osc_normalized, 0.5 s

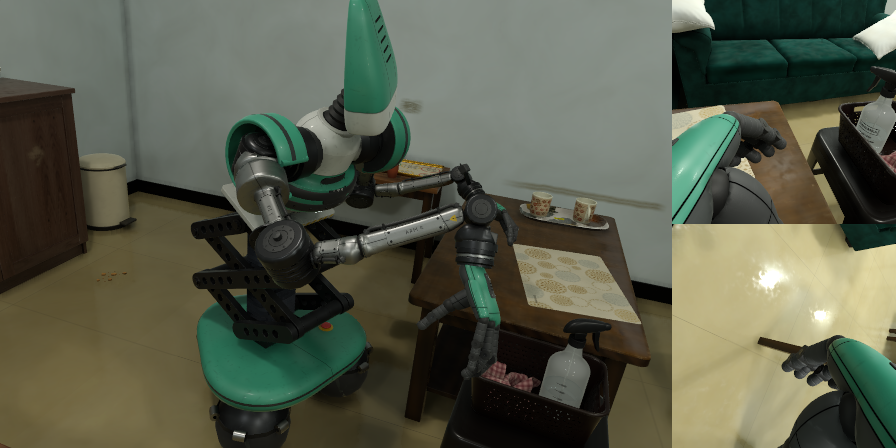R 668 -273 702, -37 -45 -81, 92 -5 -39, 88, tips 15 -3 125, 21 99 126, 4 101 125, -12 100 122, -28 100 105. L 466 358 642, 32 -60 -73, -93 -33 -14, 86, tips 15 3 125, 21 -97 125, 4 -98 125, -12 -98 122, -28 -98 105. Base. Camera 955 -940 1183, -58 72 -38, 76 65 8

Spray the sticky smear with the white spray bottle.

[-0.094, 0.415, -0.055, 0.420, -0.322, 0.039, -0.32, 0.001, 0.105, -0.009, -0.001, -0.086, 0.001, 0.001, -0.056, 0.000, 0.000, -0.024, 0.000, 0.003, -0.018, 0.007, 0.598, -0.400, -0.109, -0.363, -0.148, 0.221, -0.79, 0.000, 0.000, 0.000, 0.000, 0.000, 0.000, 0.000, 0.006, 0.000, 0.000, 0.000, 0.000, 0.007, 0.008, 0.008, 0.000, 0.000, 0.000]
